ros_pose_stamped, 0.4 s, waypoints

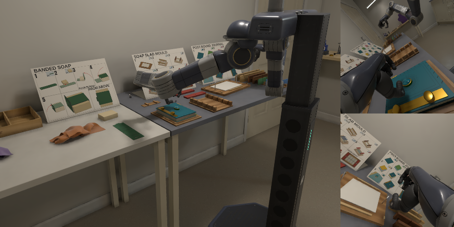R 350 -556 222, 53 -11 -84, 82 -16 54, 18, tips 17 24 106, 17 71 108, 6 44 74, -10 40 66, -21 39 59. L 482 75 87, -17 -36 -92, 24 89 -39, 21, tips 17 -22 107, 17 -71 108, 6 -43 74, -10 -41 65, -21 -39 60. Base. Camera -354 1208 583, 57 -73 -38, -80 -60 -2
right_pose: {position: {x: 0.3503, y: -0.5560, z: 0.2222}, orientation: {x: 0.741, y: 0.609, z: 0.179, w: 0.219}}
right_gripper: {position: 0.0181}
right_thumb: {thumb_x: 0.0170, thumb_y: 0.0241, thumb_z: 0.1061}
right_index: {index_x: 0.0168, index_y: 0.0705, index_z: 0.1076}
right_middle: {middle_x: 0.0058, middle_y: 0.0439, middle_z: 0.0740}
right_ring: {ring_x: -0.0097, ring_y: 0.0402, ring_z: 0.0661}
right_little: {little_x: -0.0214, little_y: 0.0394, little_z: 0.0592}
left_pose: {position: {x: 0.4823, y: 0.0748, z: 0.0874}, orientation: {x: -0.134, y: -0.970, z: 0.195, w: 0.063}}
left_gripper: {position: 0.0206}
left_thumb: {thumb_x: 0.0168, thumb_y: -0.0218, thumb_z: 0.1068}
left_index: {index_x: 0.0166, index_y: -0.0714, index_z: 0.1082}
left_middle: {middle_x: 0.0062, middle_y: -0.0433, middle_z: 0.0740}
left_ring: {ring_x: -0.0100, ring_y: -0.0410, ring_z: 0.0652}
left_little: {little_x: -0.0211, little_y: -0.0389, little_z: 0.0596}
base: {forward: 0.0000, left: 0.0000, turn_left: 0.000}

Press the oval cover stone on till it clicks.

right_pose: {position: {x: 0.3501, y: -0.5570, z: 0.2218}, orientation: {x: 0.741, y: 0.609, z: 0.179, w: 0.219}}
right_gripper: {position: 0.0193}
right_thumb: {thumb_x: 0.0167, thumb_y: 0.0232, thumb_z: 0.1063}
right_index: {index_x: 0.0164, index_y: 0.0702, index_z: 0.1076}
right_middle: {middle_x: 0.0057, middle_y: 0.0439, middle_z: 0.0741}
right_ring: {ring_x: -0.0097, ring_y: 0.0405, ring_z: 0.0666}
right_little: {little_x: -0.0213, little_y: 0.0387, little_z: 0.0588}
left_pose: {position: {x: 0.4822, y: 0.0744, z: 0.0900}, orientation: {x: -0.132, y: -0.966, z: 0.209, w: 0.073}}
left_gripper: {position: 0.0205}
left_thumb: {thumb_x: 0.0169, thumb_y: -0.0219, thumb_z: 0.1068}
left_middle: {middle_x: 0.0062, middle_y: -0.0435, middle_z: 0.0737}
left_ring: {ring_x: -0.0101, ring_y: -0.0402, ring_z: 0.0655}
left_little: {little_x: -0.0209, little_y: -0.0393, little_z: 0.0589}
base: {forward: 0.0001, left: 0.0007, turn_left: 0.001}
